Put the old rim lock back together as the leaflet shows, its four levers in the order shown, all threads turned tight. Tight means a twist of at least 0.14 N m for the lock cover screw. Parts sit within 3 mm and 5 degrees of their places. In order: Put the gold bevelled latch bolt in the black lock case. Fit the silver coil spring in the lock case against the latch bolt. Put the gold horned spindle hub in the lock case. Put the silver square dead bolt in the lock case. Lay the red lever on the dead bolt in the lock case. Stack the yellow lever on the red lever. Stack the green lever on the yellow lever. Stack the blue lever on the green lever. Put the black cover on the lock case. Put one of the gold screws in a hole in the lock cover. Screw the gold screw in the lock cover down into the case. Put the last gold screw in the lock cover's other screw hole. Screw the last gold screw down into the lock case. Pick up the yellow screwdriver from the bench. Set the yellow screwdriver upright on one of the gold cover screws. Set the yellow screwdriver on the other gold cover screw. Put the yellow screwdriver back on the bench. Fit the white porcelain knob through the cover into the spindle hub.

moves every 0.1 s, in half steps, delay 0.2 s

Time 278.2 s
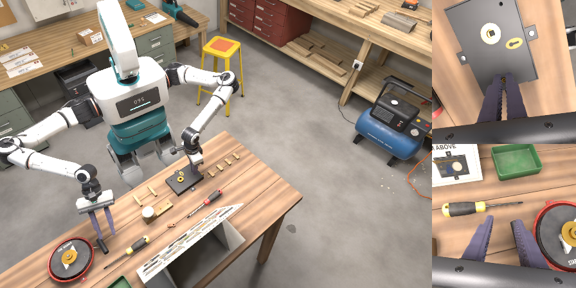C550 R395782366520582446406500465038e310715420 L475799455501600500471500596008e515709514

L500500500502618501500e502506501
L500500500502620501500
L500500500502620501500
L500500500502618501500
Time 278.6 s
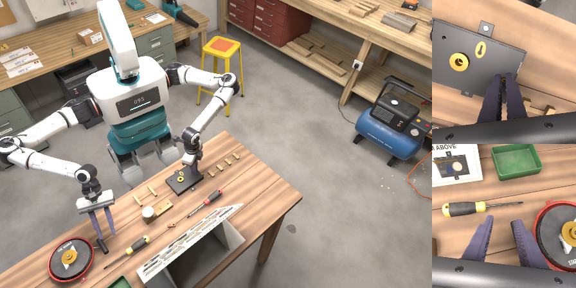C550 R395782366520582446406500465038e310715420 L475799455500600501555499583008e516712514

L500500500502618501500e502504501
L500500500502620501500
L500500500502612501500
L500500500500570500500
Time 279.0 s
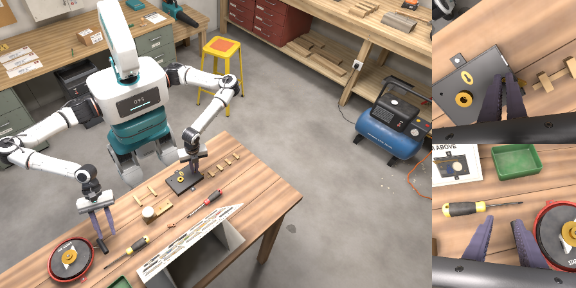C550 R396782366520582446406500465038e310715420 L475799455500600501600500509008e516714514

hold
L500500500500504500500
hold
hold
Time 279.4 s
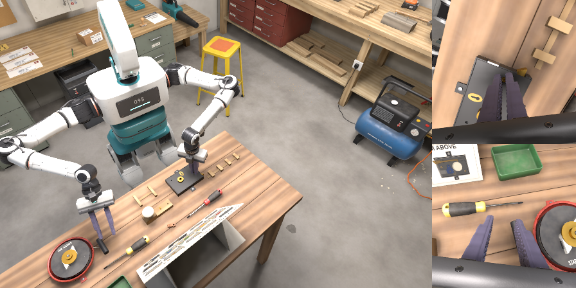C550 R395782366520582446406500465038e310715420 L475799455501600501595500467008e517715514

L500500500500500500510
hold
hold
hold
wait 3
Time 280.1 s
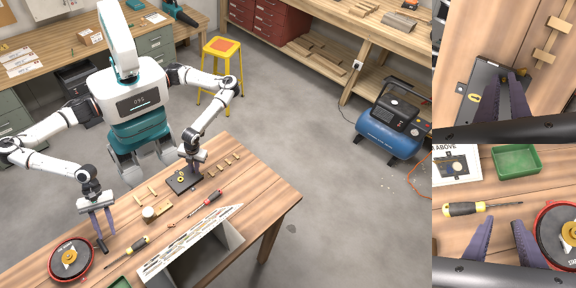C550 R395782366520582446406500465038e310715420 L475799455501600501595500467018e517715514

hold
R515492510503484502487 L503470502500494500500
R530484524510464503500 L510440506503484499500e501464514
R543478538514444508500 L527430513505460498500e504458523
R553476548515428510500 L544436520510434499500e507466529
R560480552515422515500 L554450526511418501500e511478534
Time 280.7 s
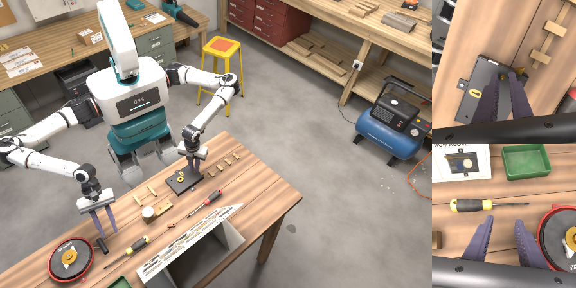C550 R401779371529586457418500443025e309713420 L478789456501600503598499482018e517709517

R559484554514420517500 L557466525512414502500e513486535
R557488554510420519500 L555478524511412504500e513492535
R553490552507418520500 L553484525510412506500e514498537
R551494553504418521500 L554486523510414508500e515500543
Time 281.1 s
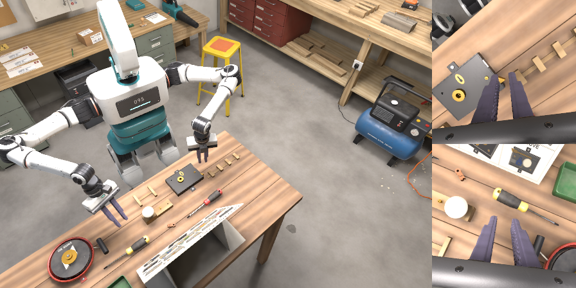C550 R412776381535592483457500410025e319709416 L489781461496599510593500537018e520705525

R550498550501420519500 L553488520509414509500
R549502548498420520500 L553492520507414508500
R548506545496420520500 L553494520506414510500
R546510544491420520500 L554496518503414511500
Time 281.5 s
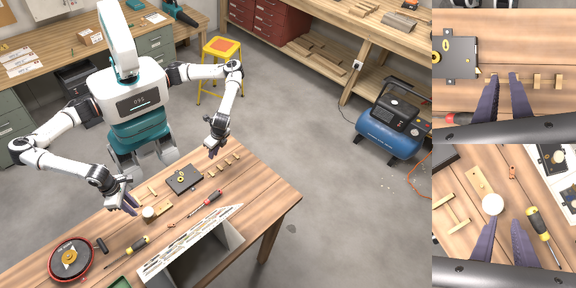C550 R423775392524597504516500401025e337706411 L500778466483598509551501586018e523706535

R547518542488420518500 L553496516500412512500e511506563
R547532540485422515500e585498504 L554496514499412511500e508506568
R543548533486428513500e575504505 L557498513499414511500e505512569
R531560522489450508500 L558500514497414510500e503514573
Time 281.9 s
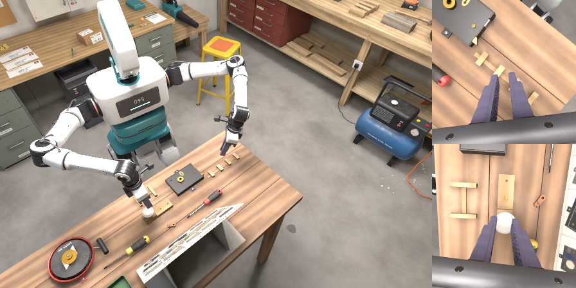C550 R434778402506600506570500428025e358705410 L512777469472596496487501599018e526708549

R518564512494472503500 L559502512495414509500e499516577
R506542506497488501500 L559502512492414507500e495518575
L563502514490414506500
L566502516490412506500
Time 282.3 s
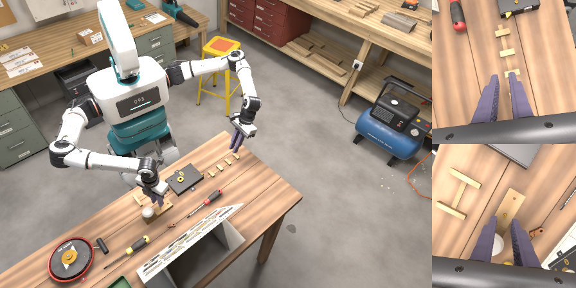C550 R439791407499600501589501455025e366709410 L525777472475593474429500570018e526712565

L566504516488412505500
L568506517489412503500
L570506518488412500500
L569508520489412499500
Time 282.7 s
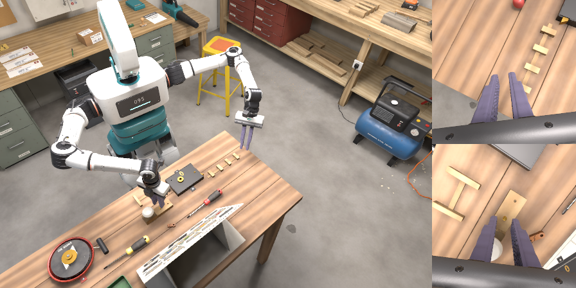C550 R440791407500600500589500455025e366709410 L541778476498589455400500504018e523717579

L570510523489412496500
L571512525490412494500
L570512527492416493500e504490489
L560512524493426492500e509484475
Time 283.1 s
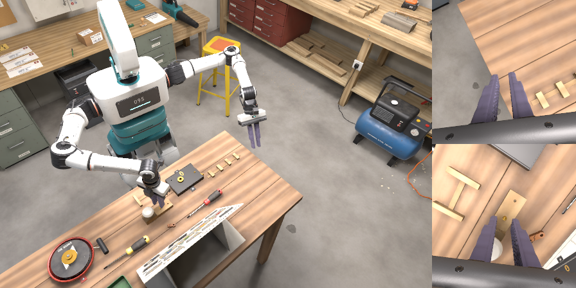C550 R440791407500600500589500455025e366709410 L557780481531585457419500442018e521720584

L546508521495442493500
L523506513497468496500
L509502505
L502500501500498500500
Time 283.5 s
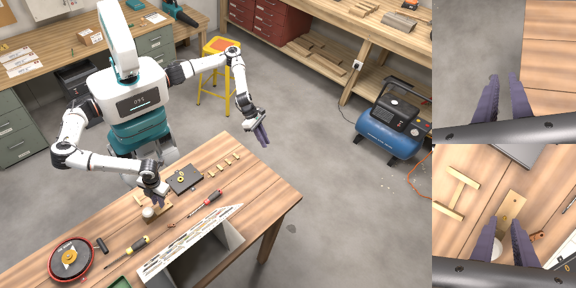C550 R440791407500600500589500455025e366709410 L566782485549582470448500414018e523718579

hold
R500504500
R501516498
R501528498501500498500
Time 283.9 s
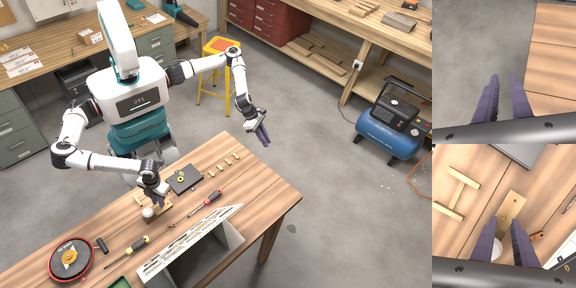C550 R440791407500600500589500455025e366709410 L566783486550582471450500413018e523718579

R501534498
R500532500
R500520500
hold
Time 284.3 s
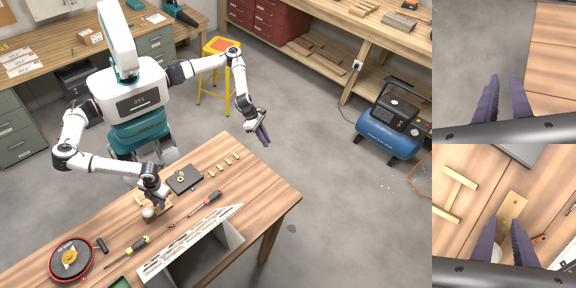C550 R440797406500600501589500455025e366712409 L566783486550582471450500413018e523718579

hold
R500498500500500500474
hold
hold
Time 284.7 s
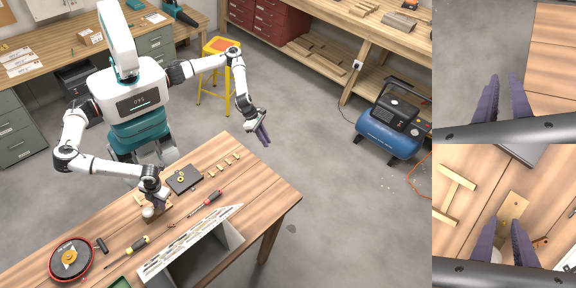C550 R440798406500600501589500455025e366713409 L566783486550582471450500413018e523718579

hold
hold
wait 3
R501480503500494500500
R501460510500482500500
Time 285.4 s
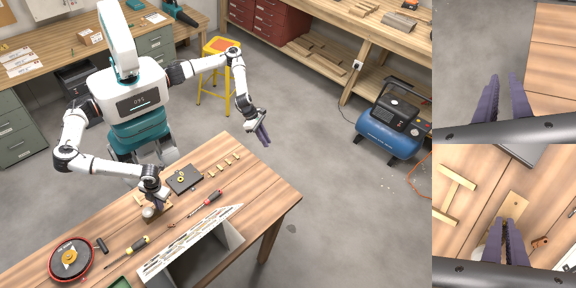C550 R440798406500600501589500455007e366712409 L566783486550582471450500413018e523718579

R506458526500456500500
R509470542500430500500
R511482550500416500500
R512488552500410500500e518494505
